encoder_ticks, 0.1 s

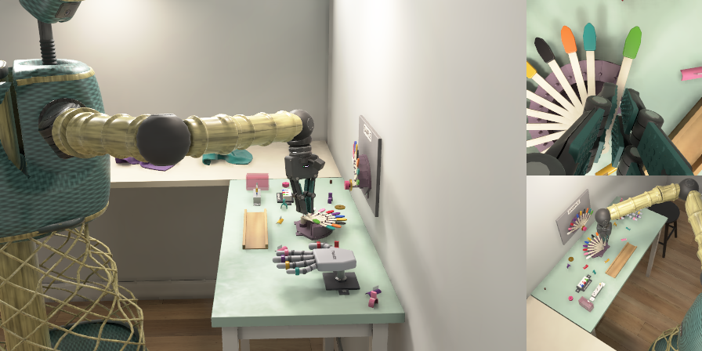R joints 118 73 57 108 -93 -88 122, 662 -527 85, 1 -17 -98, -100 -2 0, 8. Torso joints 555. Camera -7 -1924 677, 35 89 -31, 93 -37 -2
3395,2879,2701,3278,994,1049,3435,8,555

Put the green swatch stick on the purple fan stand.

3393,2878,2699,3279,991,1051,3434,5,555
